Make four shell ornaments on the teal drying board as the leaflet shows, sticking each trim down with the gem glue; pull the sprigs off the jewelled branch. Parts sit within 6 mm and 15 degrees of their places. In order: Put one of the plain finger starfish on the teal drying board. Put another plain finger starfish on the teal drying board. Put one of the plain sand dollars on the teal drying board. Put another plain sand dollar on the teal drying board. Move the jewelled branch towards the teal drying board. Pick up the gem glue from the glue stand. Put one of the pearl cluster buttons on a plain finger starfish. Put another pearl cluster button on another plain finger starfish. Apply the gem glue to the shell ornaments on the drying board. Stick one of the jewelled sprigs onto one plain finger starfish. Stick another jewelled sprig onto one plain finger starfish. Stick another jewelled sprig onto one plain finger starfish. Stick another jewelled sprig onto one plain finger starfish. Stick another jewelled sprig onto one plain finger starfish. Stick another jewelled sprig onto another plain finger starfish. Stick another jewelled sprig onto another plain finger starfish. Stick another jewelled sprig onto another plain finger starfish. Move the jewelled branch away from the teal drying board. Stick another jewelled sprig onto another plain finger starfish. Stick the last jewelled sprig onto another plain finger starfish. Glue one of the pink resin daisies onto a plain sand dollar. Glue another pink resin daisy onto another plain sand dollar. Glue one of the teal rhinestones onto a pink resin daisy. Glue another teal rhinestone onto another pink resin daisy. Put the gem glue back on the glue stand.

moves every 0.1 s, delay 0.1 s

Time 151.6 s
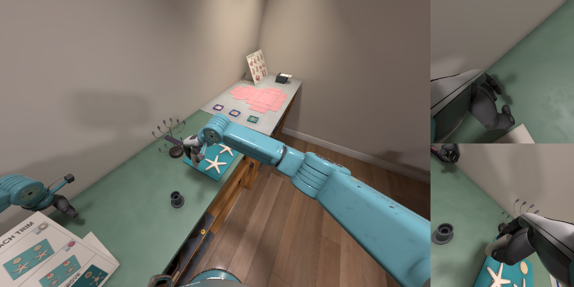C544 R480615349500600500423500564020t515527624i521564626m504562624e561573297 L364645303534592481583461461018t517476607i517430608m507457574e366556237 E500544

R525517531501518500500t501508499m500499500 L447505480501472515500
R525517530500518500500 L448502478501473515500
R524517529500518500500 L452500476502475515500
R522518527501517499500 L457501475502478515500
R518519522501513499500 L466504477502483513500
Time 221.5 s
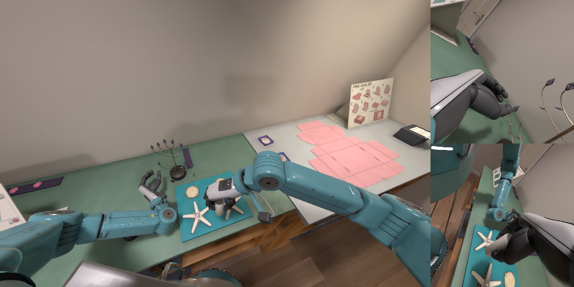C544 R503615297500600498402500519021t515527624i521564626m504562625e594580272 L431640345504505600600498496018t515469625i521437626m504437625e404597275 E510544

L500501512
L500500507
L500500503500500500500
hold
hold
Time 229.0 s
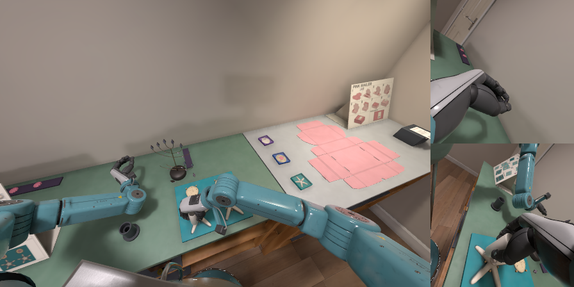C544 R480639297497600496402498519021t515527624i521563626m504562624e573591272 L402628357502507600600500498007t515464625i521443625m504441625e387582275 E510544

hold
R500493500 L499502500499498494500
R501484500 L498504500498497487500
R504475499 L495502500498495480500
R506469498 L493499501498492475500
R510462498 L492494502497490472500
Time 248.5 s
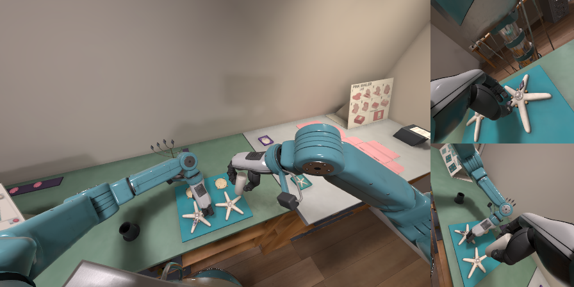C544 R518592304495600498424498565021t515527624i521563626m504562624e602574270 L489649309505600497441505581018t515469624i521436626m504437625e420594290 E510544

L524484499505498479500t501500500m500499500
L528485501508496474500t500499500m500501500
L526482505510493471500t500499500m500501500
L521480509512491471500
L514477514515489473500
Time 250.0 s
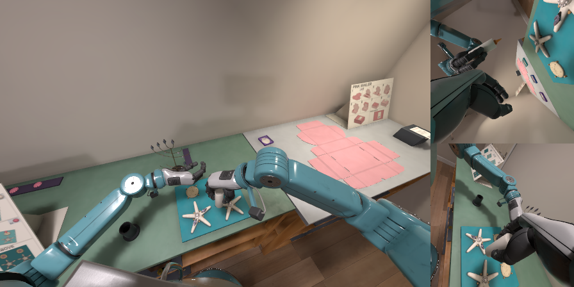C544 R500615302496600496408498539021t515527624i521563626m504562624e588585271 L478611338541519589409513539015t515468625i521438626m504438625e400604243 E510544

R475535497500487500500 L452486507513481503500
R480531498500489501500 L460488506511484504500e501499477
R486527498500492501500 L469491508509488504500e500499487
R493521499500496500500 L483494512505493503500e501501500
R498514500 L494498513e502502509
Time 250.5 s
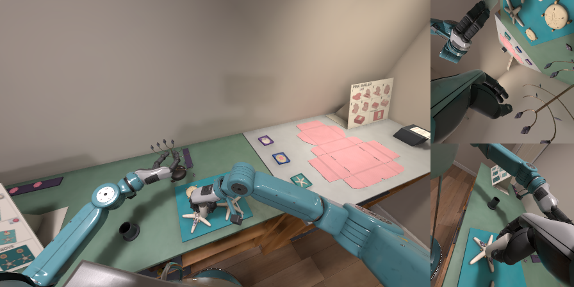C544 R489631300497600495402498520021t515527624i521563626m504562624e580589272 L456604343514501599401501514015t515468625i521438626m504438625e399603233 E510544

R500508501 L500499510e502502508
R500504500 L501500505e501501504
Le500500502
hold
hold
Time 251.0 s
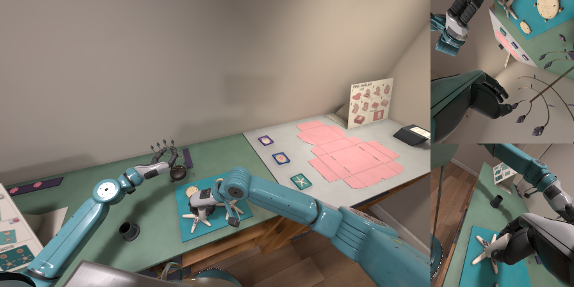C544 R488636300497600495402498519021t515527624i521563626m504562624e579591271 L454603347512500599401500512015t515468625i521438626m504438625e400604236 E510544

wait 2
L501500507
L502501514
L502501518500499500500
L502500518
L501500515
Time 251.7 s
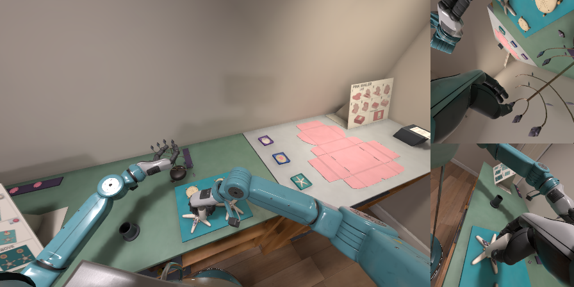C544 R488636300497600495402498519021t515527624i521563626m504562624e579591271 L455604352511500599401500511015t515468625i521438626m504438625e401605241 E510544

L501500511
L501500506
hold
L500500501
hold
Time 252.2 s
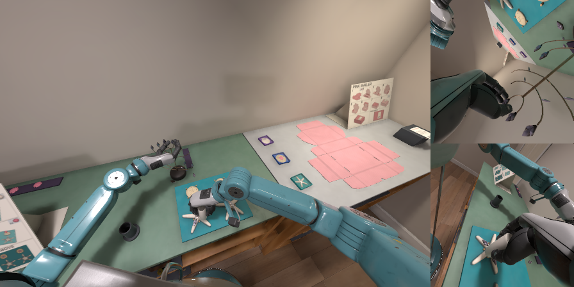C544 R488636300497600495402498519021t515527624i521563626m504562624e579591271 L456604357511500599401500511015t515468625i521438626m504438625e402605246 E510544

hold
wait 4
Lt500495500i500506500m500505500
hold
Lt500495500i500506500m500505500
Lt500499499i500502499m500501499
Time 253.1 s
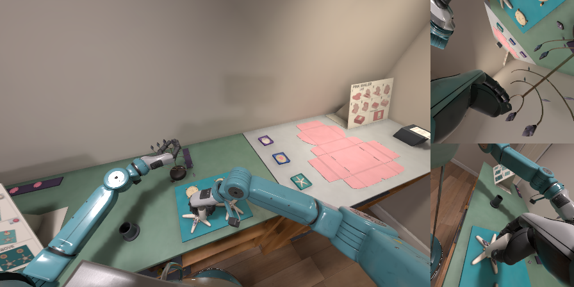C544 R488636300497600495402498519021t515527624i521563626m504562624e579591271 L456604357511500599401500511008t515465625i521443626m504442626e402605246 E510544

Lt500498499
Li500501499
L500498500
L500495500
L500495500e493496502
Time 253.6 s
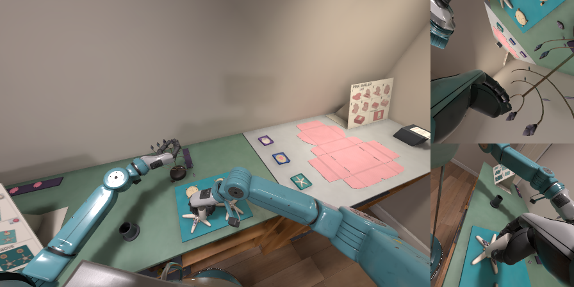C544 R488636300497600495402498519021t515527624i521563626m504562624e579591271 L456603357511500599401500511007t515465624i521443625m504442625e402605246 E510544

L500497500
hold
hold
hold
R500501500500500501500
R501503500
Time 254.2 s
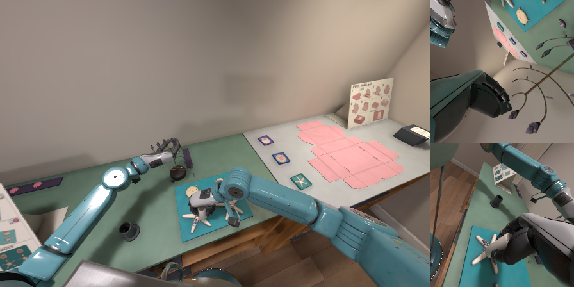C544 R488635300497600495402498519021t515527624i521563626m504562624e579591271 L456602357511500599401500511007t515465624i521443625m504442625e400604247 E510544

R501505500500500501500
R500505500t502508498m500499500
R500505500
R500505500
R500505500
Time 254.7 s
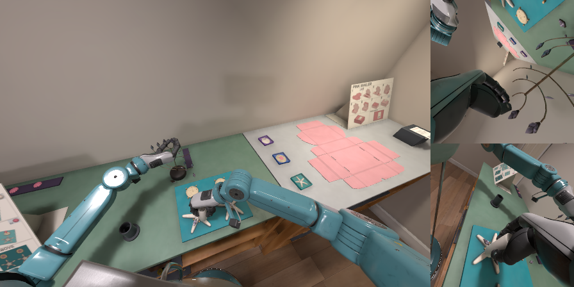C544 R488638300495600495402496519021t516527624i521563626m504562625e579592270 L456602357511500599401500511007t515465624i521443625m504442625e400604246 E510544

R500505500
R500505500
R500500500
hold
hold
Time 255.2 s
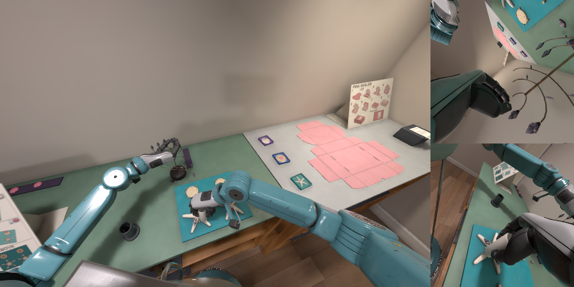C544 R488639300495600495402496519021t516527624i521563626m504562625e579592269 L456602357511500599401500511007t515465624i521443625m504442625e400604247 E510544

hold
hold
hold
R501492500 L499498491
R504483501 L501497482500501500500
R512476506500503500500t500508498 L513499478498505499500
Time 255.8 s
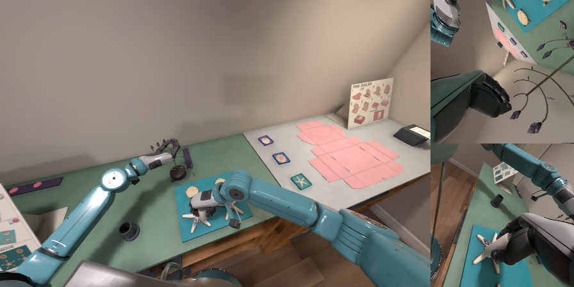C544 R489637300496600495402497519021t516527624i521564626m504562625e579592269 L455601355511500599401500511007t515465624i521443625m504442625e400604245 E510544

R522474511500506500500 L528504479496510499500
R533474516500508500500 L544509484495514499500
R540475519500510499500 L554512487494518499500
R544476521500511499500 L557513485493520499500
R545476521501511498500 L557512482493521500500
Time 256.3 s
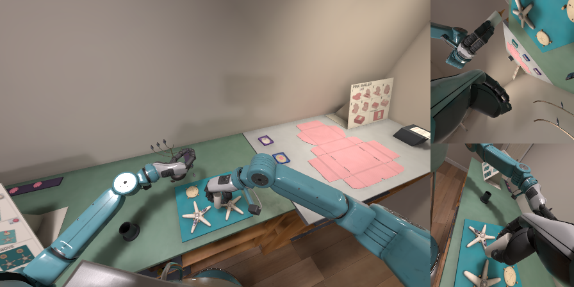C544 R507622309496600496406497534021t515527624i521563626m504562625e594584269 L480606344538509592407504537007t515465624i521443625m504442625e402605249 E510544

R545476521501511498500 L556511479494522502500e513502528
R545477522500511499500 L555510475494523503500e514501529
R545477522500511499500 L552511471494524504500e516501528
R545477521501511498500 L550511468495524506500
R542478519501510498500 L547512464496525508500
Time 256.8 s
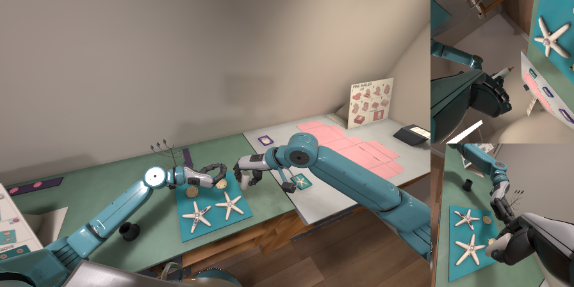C544 R532609320498600499415499553021t515527624i521563626m504562625e608575264 L510613328571521567431505572007t515465624i521443625m504442625e411606263 E510544

R538480518500509499500 L543514460496527509500
R532483516500508499500 L536517457496528511500
R527486513501507499500 L529519456497528514500
R521490510501505499500 L520520458498528516500
R515493507500503499500 L512522461499527518500
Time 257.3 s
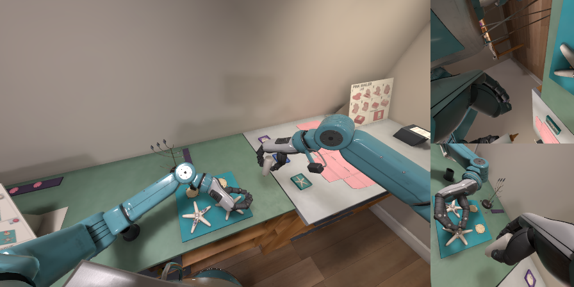C544 R548601328499600500423500564021t515527624i521563626m504562625e614569261 L529623303587542524474499597007t515465624i521443625m504442625e424604277 E510544

R508496504 L502524466501526520500
R502498501500501500500 L493525471502525521500
L484525478503523522500
L478524485504522523500
L471522494505520525500
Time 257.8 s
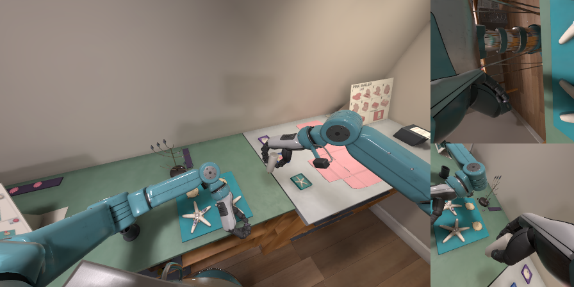C544 R551599329500600500425500566021t515527624i521563626m504562625e614568261 L524636289571570493517493598007t515465624i521443625m504442625e432600287 E510544

L466520501505519526500
L461516508506517527500
R500500500 L458512514508515527500e510479521
L458507520509513526500e508471526
L460503523508511525500e508467526
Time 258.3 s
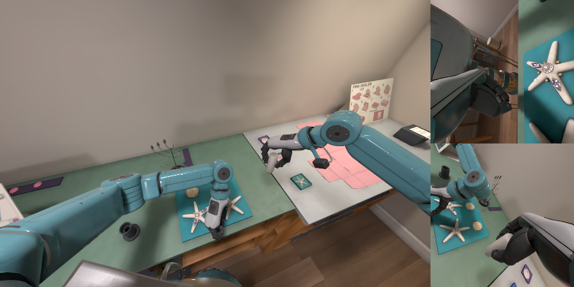C544 R550600329500600500424500566021t515527624i521563626m504562625e614568261 L502646292526596488549498587007t515465624i521443625m504442625e439591297 E510544

L467504521507507520500e509471521
L476507517505505515500e509479514
L487511510503503508500e509491506
L496513503501501503500
L499509500
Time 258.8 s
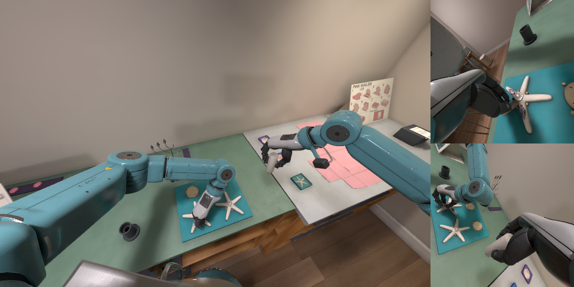C544 R550600329500600500424500566021t515527624i521563626m504562625e614568261 L488651301497600496558505581007t515465624i521443625m504442625e444579306 E510544

L500505500
hold
hold
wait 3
L500501500
L500503499
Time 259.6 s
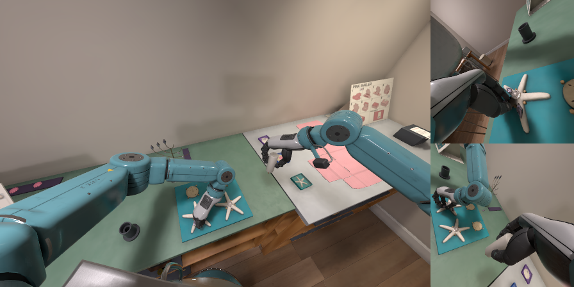C544 R550600329500600500424500566021t515527624i521563626m504562625e614568261 L488652301497600496558505581007t515465624i521443625m504442625e444580305 E510544

L500505499
L500506500
L500506500
L500505500
L500500500
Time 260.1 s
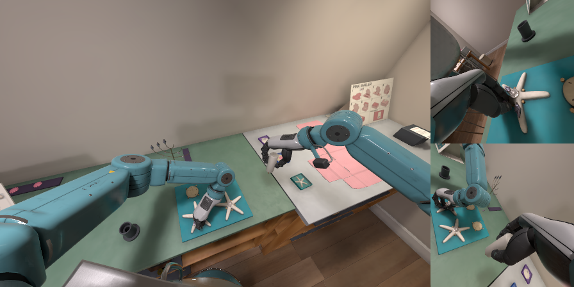C544 R550600329500600500424500566021t515527624i521563626m504562625e614568261 L488654301497600496558505581007t515465624i521444625m504442625e445581305 E510544

hold
hold
hold
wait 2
Lt500499500
hold
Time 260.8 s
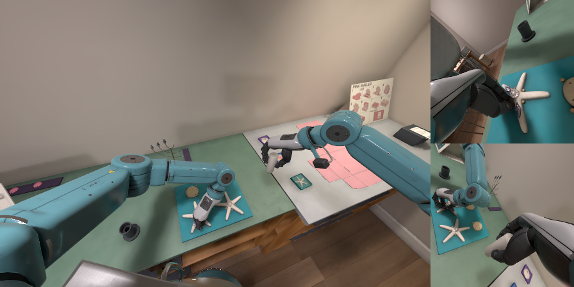C544 R550600329500600500424500566021t515527624i521563626m504562625e614568261 L488654301497600496558505581007t515465624i521444625m504442625e445581305 E510544

Lt500501500i500499500m500499500
Lt500501500i500498500m500498500
Lt500502500i500497500m500497500
Lt500503500i500497500m500497500
L500500500t500504500i500495500m500497500
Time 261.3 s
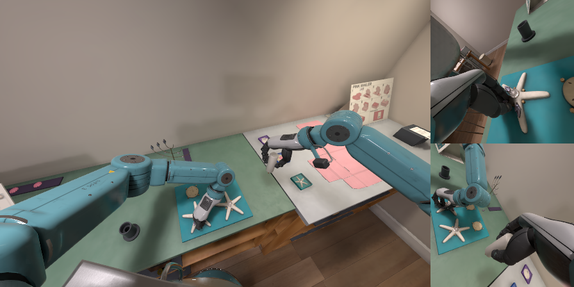C544 R550600329500600500424500566021t515527624i521563626m504562625e614568261 L488654301497600496558505581010t515466625i521443625m504439625e445581305 E510544

Li500495501
Li500494501
hold
Li500494501
hold
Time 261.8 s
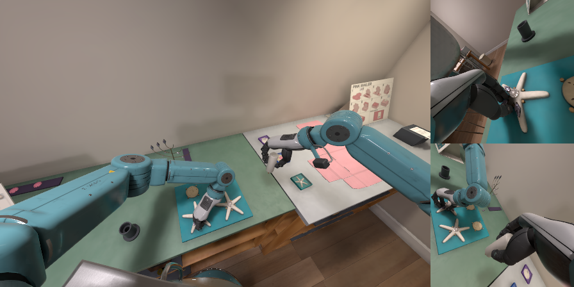C544 R550600329500600500424500566021t515527624i521563626m504562625e614568261 L488654301497600496558505581017t515470625i521438625m504437625e445580305 E510544

Li500496501
Li500499501
Li500501500
L500499500i500502500
L500491500
L500484502502499500500
L500487505506495501500
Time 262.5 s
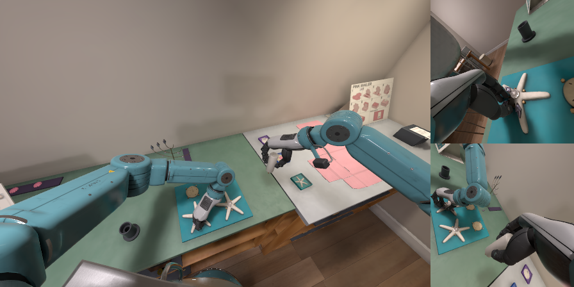C544 R550600329500600500424500566021t515527624i521563626m504562625e614568261 L488652301497600497558504581018t515470625i521436626m504437625e443579306 E510544

L499494508511491502500
L498501512517487501500
L497506515522483501500
L496506515523481500500
L494503514523480499500
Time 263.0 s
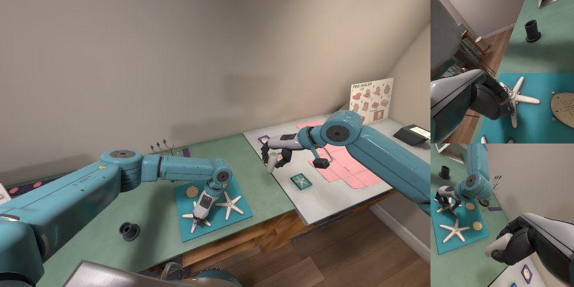C544 R550600329500600500424500566021t515527624i521563626m504562625e614568261 L487650307494598520542484589018t515470625i521438625m504437625e439578307 E510544

L493499513523479497500
L492496515524478496500m501502500
L490494518524478495500
L490491516523479494500m501508498
L489487514522479493500
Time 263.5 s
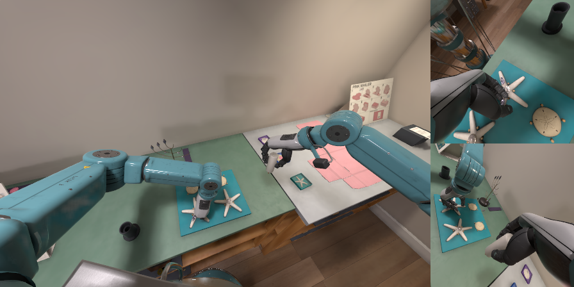C544 R550600329500600500424500566021t515527624i521563626m504562625e614568261 L484648315484582555504444583020t515470625i521437626m504432627e428577306 E510544

L490485512522479492500m500501500
L489483512522479490500m500499500
L488481512521479489500
L488479512521480487500
R499500500 L488478512521481486500
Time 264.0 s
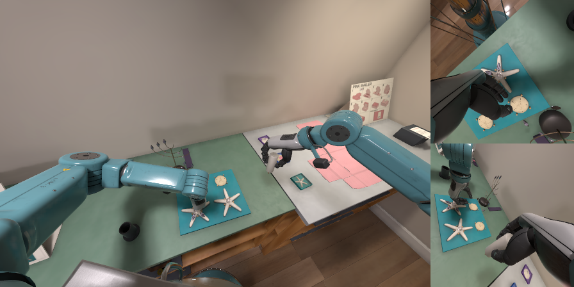C544 R550600329500600500424500566021t515527624i521563626m504562625e614568261 L477638324469557576461419544018t515470625i521437626m504437625e415576302 E510544

R493503497500497500500 L487477512521483485500
R485506495500494500500 L487476512522484485500
R476509492499491500500 L487475513522485483500
R468512490499488501500 L488475513522486481500e480498489
R460515487499485501500 L488475514522489481500
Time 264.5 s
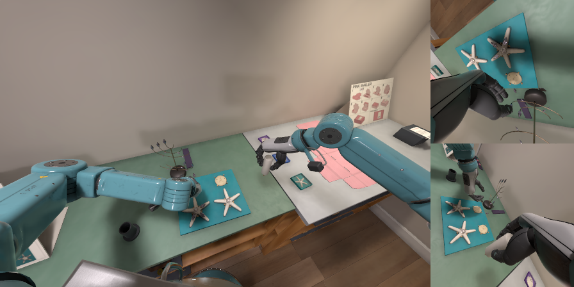C544 R544602327500600499419500559021t515527624i521563626m504562625e612570263 L470625331458538583433426500018t515470625i521437626m504437625e406577297 E510544

R455518485499482501500 L489475514522491480500
R453518485499481501500 L490476514522494479500
R453518485499481501500 L493479514522497478500
R452518484500481501500 L496483514522501478500
R452519484500481501500 L499488513521505478500
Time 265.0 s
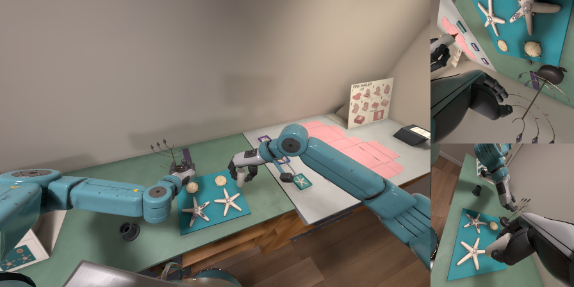C544 R521611320499600497405500530021t515527624i521563626m504562625e599576271 L465611338457521588413465466018t515470625i521437626m504437625e395576289 E510544

R453519485499481501500 L505498512519511479500
R453518485499482501500 L510511511517517481500e493502489
R452518484499482501500 L514530506510522486500e498504494
R453518484499482501500 L515547501503525493500e503506498
R456518486499482501500 L509554497497522500500e504506501
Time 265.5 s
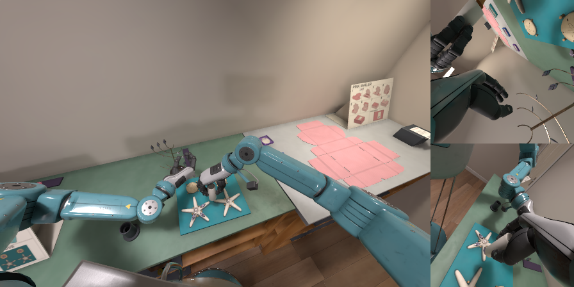C544 R494621311498600495400498495021t515527624i521563626m504562625e578581279 L469614345484505599402509483018t515470625i521437626m504437625e390578283 E510544

R461517487499484501500 L502551495493517505500e504503502
R469518489500487501500e468496505 L496542496492511507500
R477518492500491501500e477491506 L493531499492507507500
R487517496500495501500e487493504 L495519505495503505500
R495513499e495497502 L498509511
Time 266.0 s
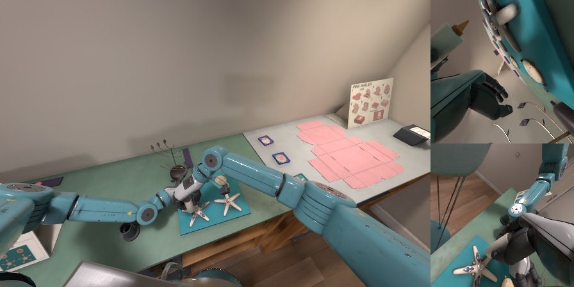C544 R475632305499600493405497468021t515527624i521563626m504562625e557580283 L471639343511516598401502511018t515470625i521437626m504437625e392579283 E510544

R500509500e499498501 L501503510499500501500
Re500498501 L501500505
R500501500
hold
hold
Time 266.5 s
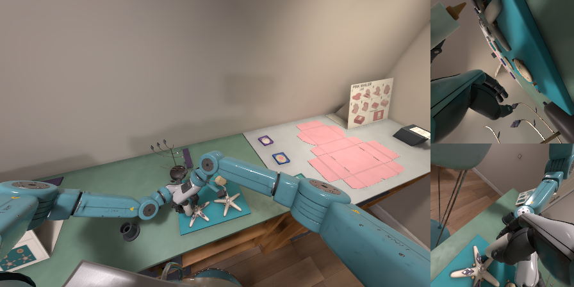C544 R474636305498600493406496467021t515527624i521563626m504562625e557579283 L471641346511517598401500511018t515470625i521437626m504437625e393580285 E510544

hold
hold
L501501507
L501503514
L502503518
L502503518
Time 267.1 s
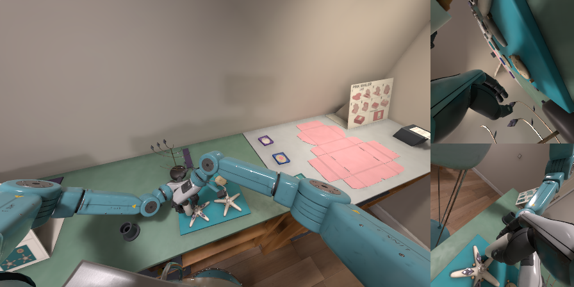C544 R474636305498600493406496467021t515527624i521563626m504562625e557580283 L471641350511517598401500511018t515470625i521437626m504437625e394580286 E510544

L502502515
L501502510
L501501505
L500501503
L500500501500500499500
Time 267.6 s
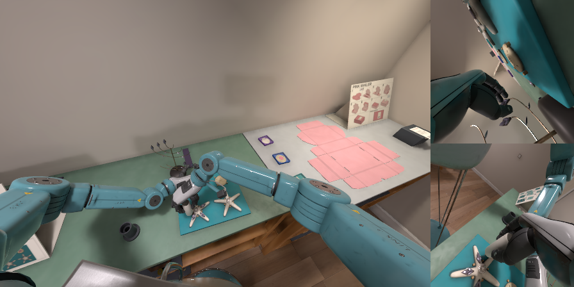C544 R474636305498600493406496467021t515527624i521563626m504562625e557580283 L472642356511517598401500511018t515470625i521437626m504437625e398581288 E510544

hold
hold
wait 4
Lt500494500i500506500m500505500
hold
Lt500494500i500507500m500505500
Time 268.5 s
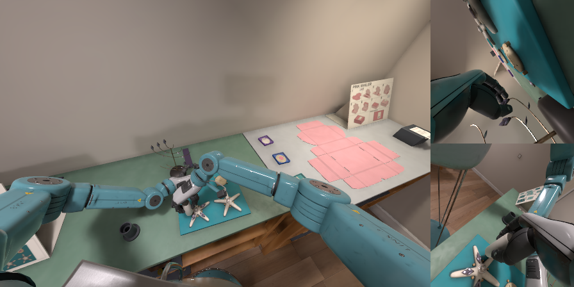C544 R474636305498600493406496467021t515527624i521563626m504562625e557580283 L472642356511517598401501511013t515467625i521439626m504439625e398581288 E510544

Lt500495500i500502500m500500499
Lt500498499i500502499m500500499
hold
L500498500m500501500
L500495500
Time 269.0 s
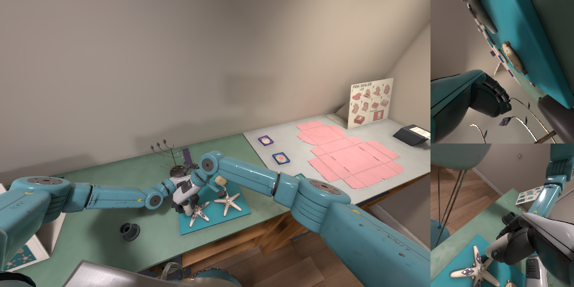C544 R474636305498600493406496467021t515527624i521563626m504562625e557580283 L472642356511517598401501511008t515465624i521443626m504441625e398581288 E510544

L500494500
hold
hold
hold
L500498493
L499495485499500500500
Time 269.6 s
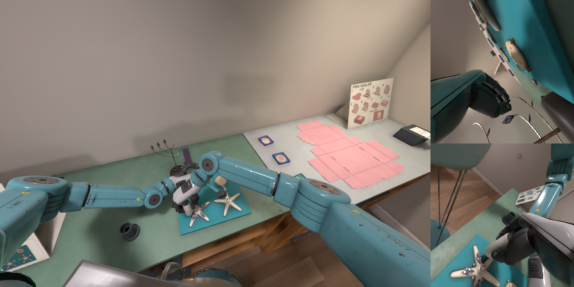C544 R474636305498600493406496467021t515527624i521563626m504562625e557580283 L472641356511517598401501511008t515465624i521443625m504441625e397580288 E510544

L498488483496498499500
L498481485492495497500
L500474489486492494500e484483497
L502468493481489492500e486478502
L502463496478487491500e489475505
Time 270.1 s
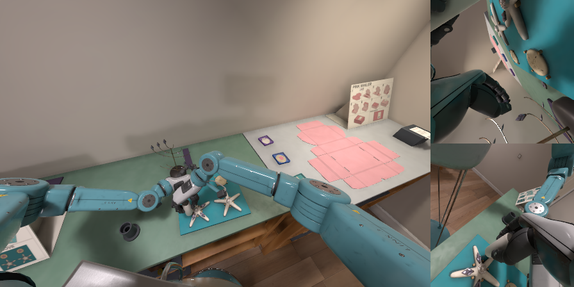C544 R474636305498600493406496467021t515527624i521563626m504562625e557580283 L471631348504532595400508501008t515465624i521443625m504441625e388572285 E510544

L502460498477486491500e492472508
L501460499476486491500e495470510
R500500500500501500500 L501461499475486490500e497469511
R499499502500505500500 L501461500475486490500
R499498504500509500500 L501461500475485491500
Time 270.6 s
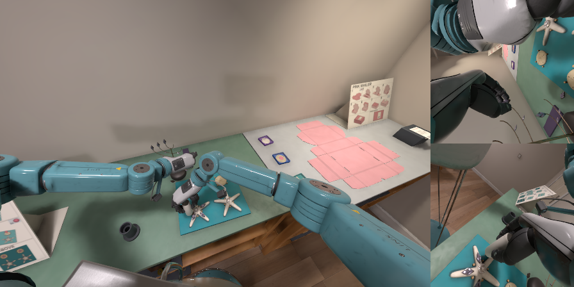C544 R474636305498600493405496469021t515527624i521563626m504562625e557580283 L471611346491570571406518470008t515465624i521443625m504441625e386556290 E510544

R499498505500513500500 L501460501475485491500
R499498506500517500500 L501461501475486490500
R499498506500518500500 L500461501476486490500
R498498506500518500500 L500462501476486491500
R498498506501518500500e508498501 L500465501477487491500
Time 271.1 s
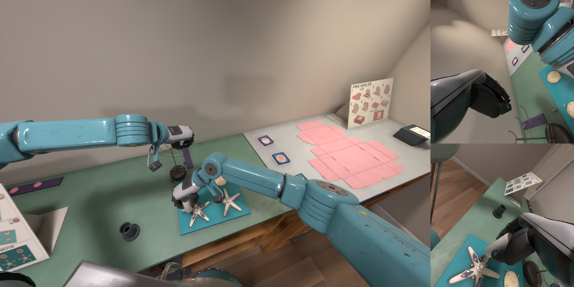C544 R473635308497600493400496496021t515527624i521563626m504562625e562580282 L471591346491595531421512440008t515465624i521443625m504441625e387543295 E510544

R499499506501516500500 L500469500480488492500
R499501505500511500500 L500476500485491494500
R499505503500507500500 L500484500489494496500
R499504502 L500492500494497498500
R500502501500501500500 L500496500
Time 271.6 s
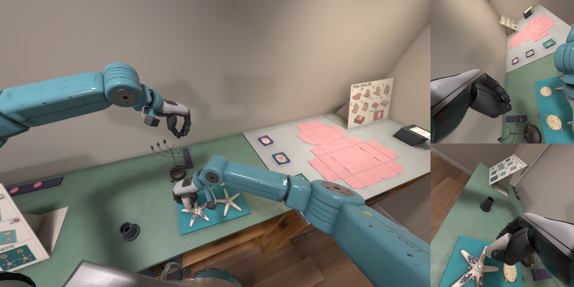C544 R473635310496600495402497518021t515527624i521563626m504562625e564581282 L472579345499600502433501426008t515465624i521443625m504441625e389538297 E510544

hold
L500500500500499500500
hold
hold
hold
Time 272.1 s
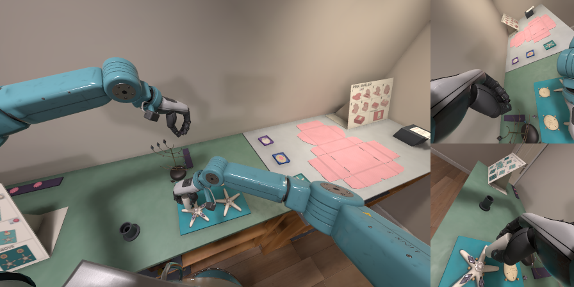C544 R473636311495600495402497519021t515527624i521563626m504562625e564581282 L472578344500600500434500425008t515465624i521443625m504441625e390537297 E510544

R500501500t500508499i500494498m500498499
R500503500501500501500
R500505500
R500505500
R500505500
R500505500
